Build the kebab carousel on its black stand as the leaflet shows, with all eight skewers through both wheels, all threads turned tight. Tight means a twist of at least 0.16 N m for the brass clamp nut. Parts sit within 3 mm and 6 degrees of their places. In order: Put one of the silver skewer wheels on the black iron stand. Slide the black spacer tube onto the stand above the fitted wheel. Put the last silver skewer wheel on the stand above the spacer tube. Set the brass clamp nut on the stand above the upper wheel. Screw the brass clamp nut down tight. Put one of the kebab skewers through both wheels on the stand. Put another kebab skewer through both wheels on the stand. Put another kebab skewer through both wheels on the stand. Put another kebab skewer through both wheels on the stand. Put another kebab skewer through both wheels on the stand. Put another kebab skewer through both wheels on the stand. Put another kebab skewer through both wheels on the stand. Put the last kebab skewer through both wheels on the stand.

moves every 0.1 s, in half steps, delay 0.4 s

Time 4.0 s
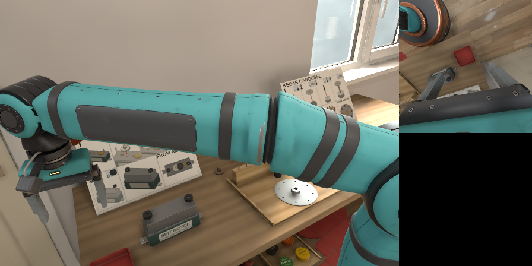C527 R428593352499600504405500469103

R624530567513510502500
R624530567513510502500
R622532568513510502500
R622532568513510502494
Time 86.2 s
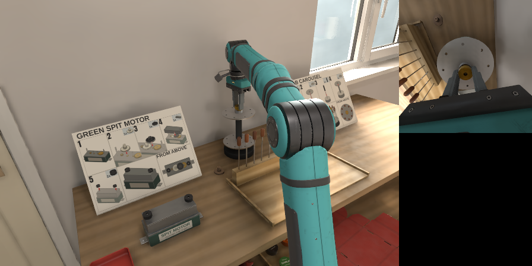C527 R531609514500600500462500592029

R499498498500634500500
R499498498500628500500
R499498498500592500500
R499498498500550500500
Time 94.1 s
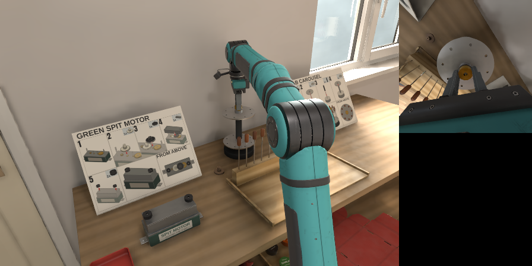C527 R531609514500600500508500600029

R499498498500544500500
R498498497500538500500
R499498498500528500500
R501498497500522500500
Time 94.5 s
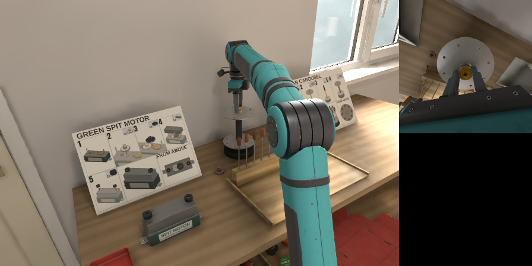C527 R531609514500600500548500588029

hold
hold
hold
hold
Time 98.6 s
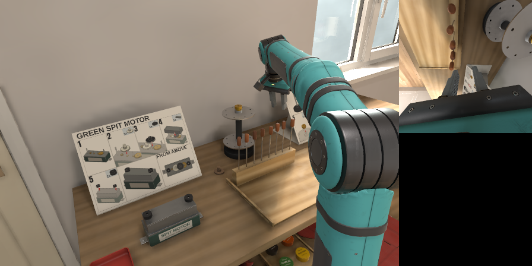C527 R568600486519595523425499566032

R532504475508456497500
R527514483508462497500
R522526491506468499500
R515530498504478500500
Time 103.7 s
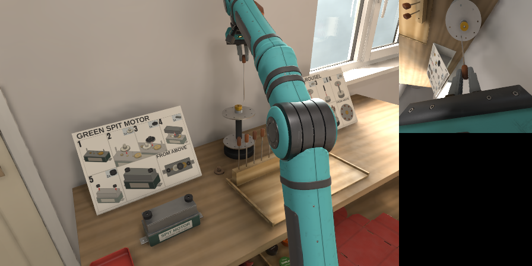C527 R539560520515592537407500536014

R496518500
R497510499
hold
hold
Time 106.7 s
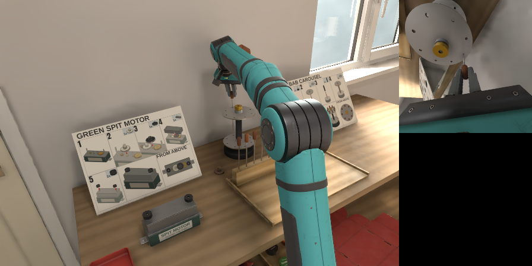C527 R527601529517591537409500541014

R499516498
hold
hold
hold
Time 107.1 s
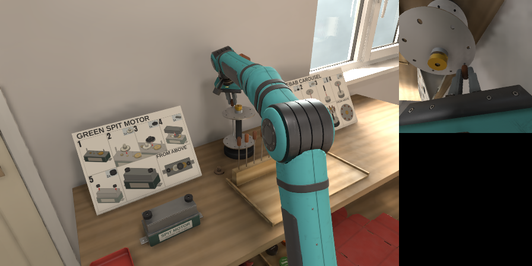C527 R527610529517591537409500541014

R499498498500500500513
hold
hold
hold
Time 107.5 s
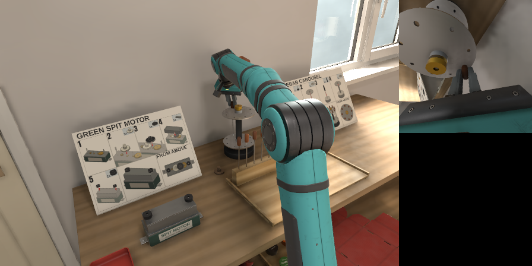C527 R527611529517592537409500541014

R500494496
R496482490
R497466483
R502448466
R514440447498500501500
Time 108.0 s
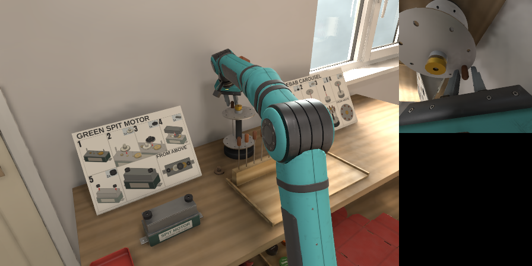C527 R527612529517592536409500541027

R538448425496502500500
R561466408
R579482399494502501500
R587488394494502501500
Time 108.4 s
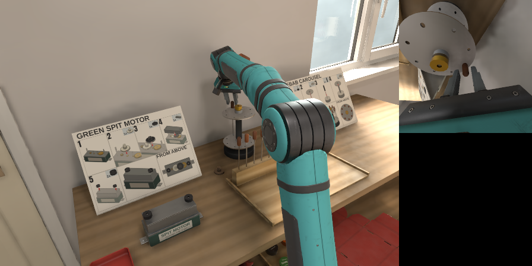C527 R526608527517592536409500541027

R590492395494502501500
R589494393494502501500
R589494393494502501500
R591494392494502501500
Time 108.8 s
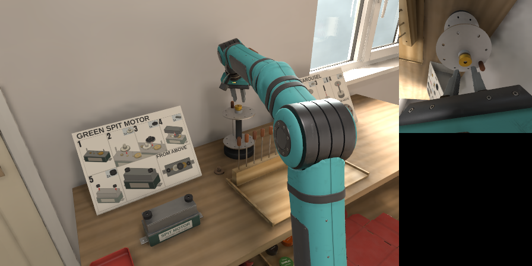C527 R533601516517592535409501542027

R589498397494504501500
R586506404494504501500
R573520424
R556528446
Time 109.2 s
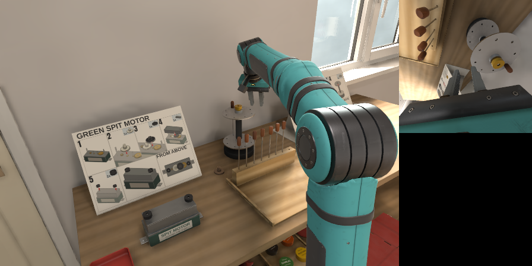C527 R550600496516594531410501543027

R534530472498500501500
R518522487
R508514495
R503506498
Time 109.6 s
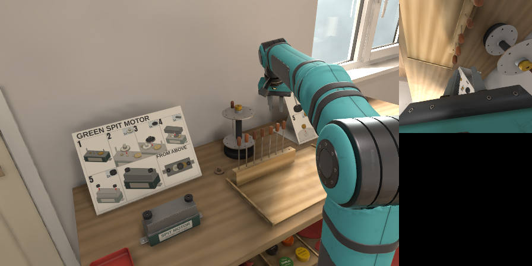C527 R565601481515595528410501544027

hold
hold
hold
R501510502
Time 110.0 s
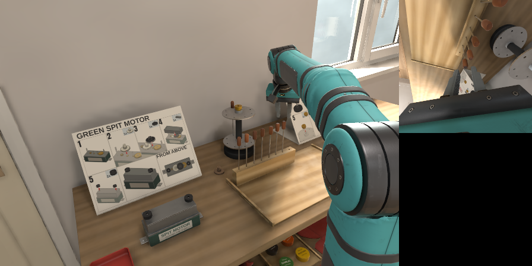C527 R569606477515595527410501544027

R503524505
R506542510499500498500
R507550512
R506544510
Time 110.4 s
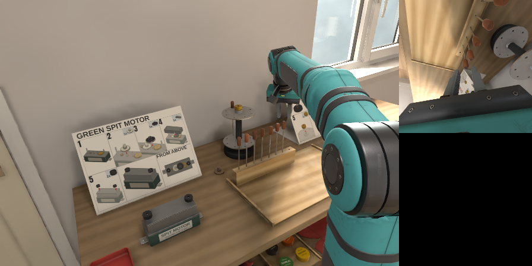C527 R569606477515595527410501544027

R504534507
R502518503
R501508502
R500502500
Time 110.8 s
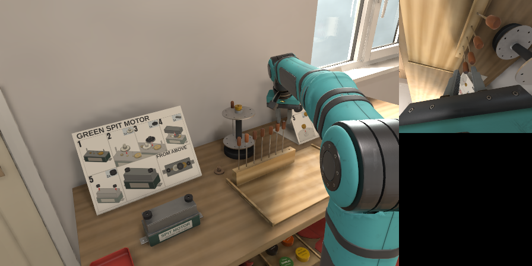C527 R571613479515595527410502544027

hold
R498498497500500500473
hold
hold
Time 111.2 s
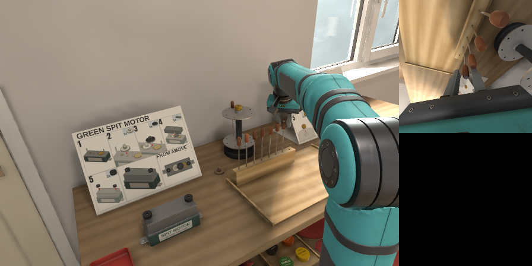C527 R571617481515595527410502544027

hold
hold
hold
R499480498
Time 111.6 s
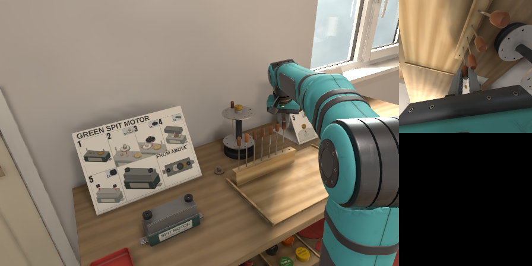C527 R571617480516595527410502544014

R499460498
R499426498
R498400497
R496376498
R493364500
R483360511
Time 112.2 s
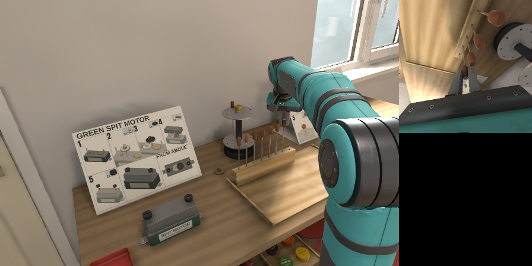C527 R571614481515595527410502544014

R467366523
R445382541500498500500
R426398555501496502500
R410416568
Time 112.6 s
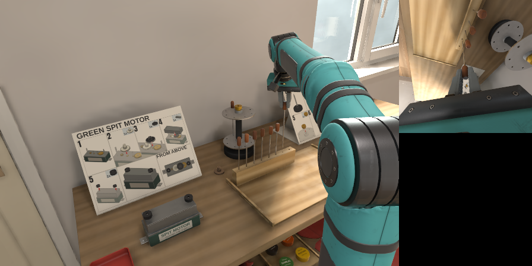C527 R570594481515595527410502544014

R402428573501496502500
R397436576500496500500
R395438577500496500500
R396438579501496502500
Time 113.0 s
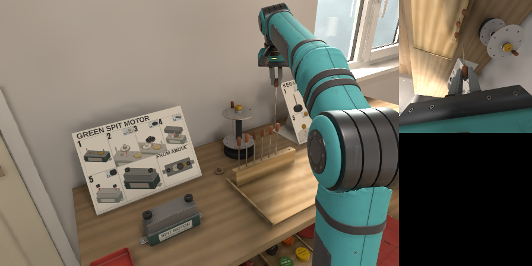C527 R561575488515595527410502543014

R396438579501496502500
R396442579501494502500
R398450578
R408478571500496500500
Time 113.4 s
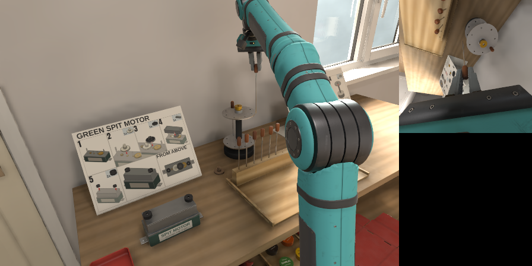C527 R545564500514595527409502541014

R423508558
R444540539500498500500
R466556521501498502500
R485552510
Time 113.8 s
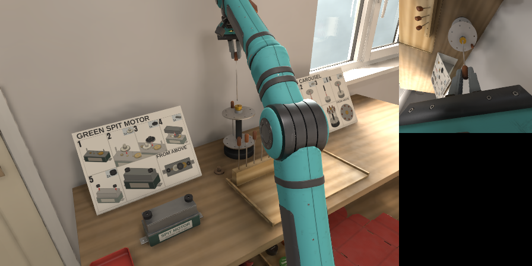C527 R528554514513595528408501539014

R494540501
R497522499
R499512498
hold
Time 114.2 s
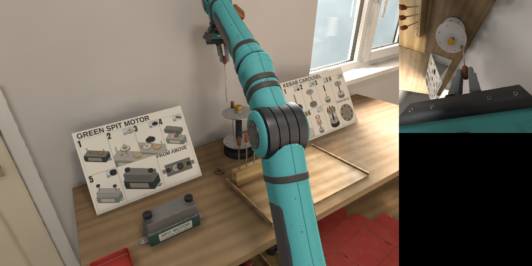C527 R519561521513595528407501538014

hold
hold
hold
hold
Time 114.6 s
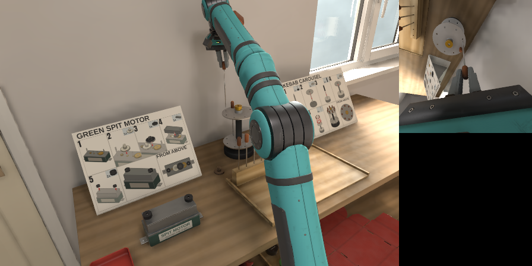C527 R518565521512595528407501538014

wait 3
R501506497
R501518497
R501526497
R498526497
R499518498
R499512498
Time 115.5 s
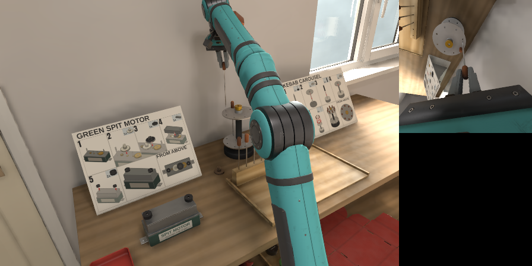C527 R518566521512595528407500538014

hold
hold
hold
hold
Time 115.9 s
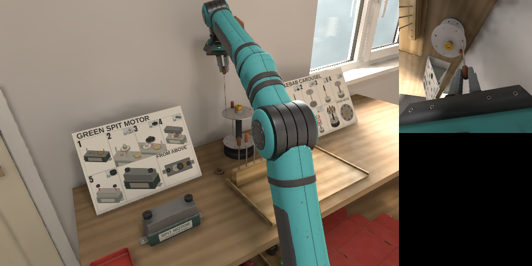C527 R518570521512595528407501538014

R500512496
R500530496
R500556496
R499576498
R499596498
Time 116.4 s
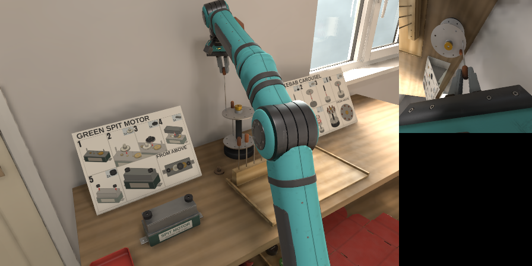C527 R519571521512595528407500538014

R499608498
R501606497
R500598496
R501580497
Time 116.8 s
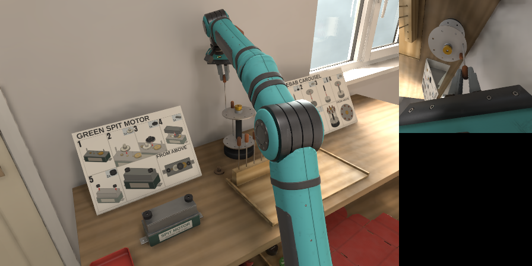C527 R518581521512595528407501538014

R499562498498498501500
R501548497
R501542497
R501536497
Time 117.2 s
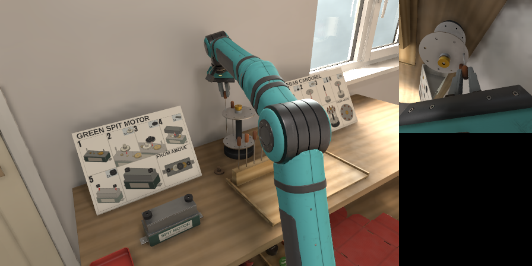C527 R518599521512595528407501538014

R500530496
R499520498
R499512498
hold
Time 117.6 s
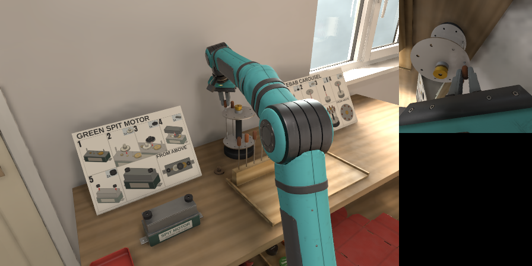C527 R519608521511595527407500537014

hold
hold
hold
R501498497500500500513
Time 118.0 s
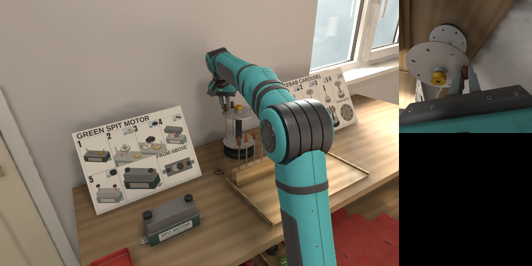C527 R518611521511595528407500537014

hold
hold
hold
R499488494
R496474490
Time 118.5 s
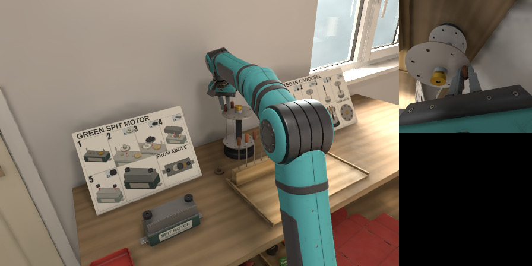C527 R518612521511595527407500537025

R501456478
R510440463502498499500
R531440443503494501500
R556454423503488501500
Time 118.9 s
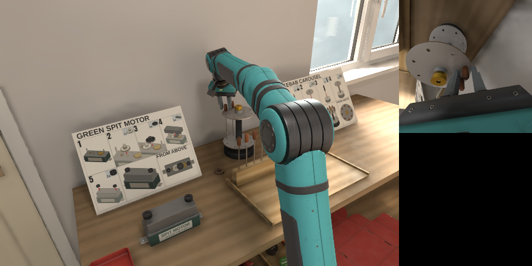C527 R519612521511596527407501537027

R578472409503484501500
R591486403502482499500
R591492401502482499500
R593494400502482499500
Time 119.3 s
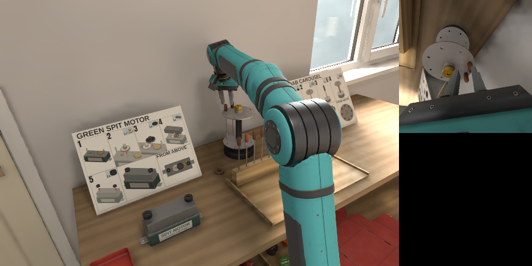C527 R521603515511595528406500535027

R593494400502480499500
R595494399502480499500
R596496400502482499500
R592502402503482501500
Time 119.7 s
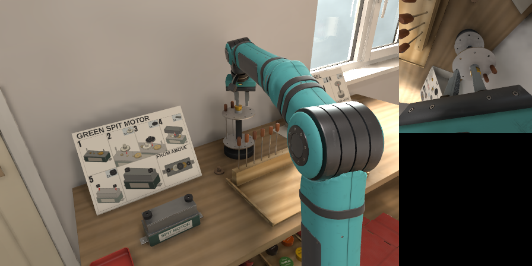C527 R536600499508595531403500525027

R582512416503484501500
R567524437502486499500
R547530461
R527528483
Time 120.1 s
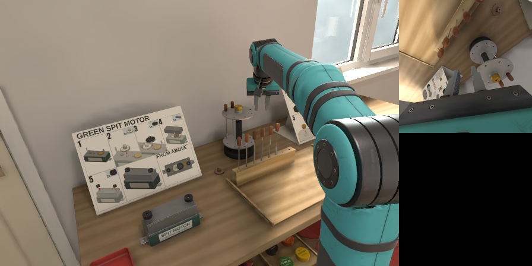C527 R552600483505594532401500514027

R513518494
R503510498
R500504500
hold
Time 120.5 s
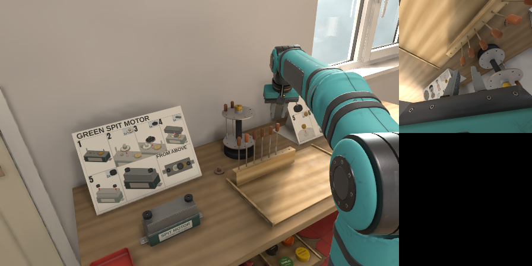C527 R563604473502594534400500507027

hold
hold
R498508501
R499522506
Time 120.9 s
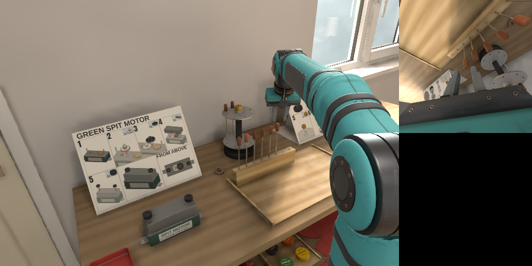C527 R564606473502594534400500507027

R498540513
R501550516
R500546514
R500534512
R500520504
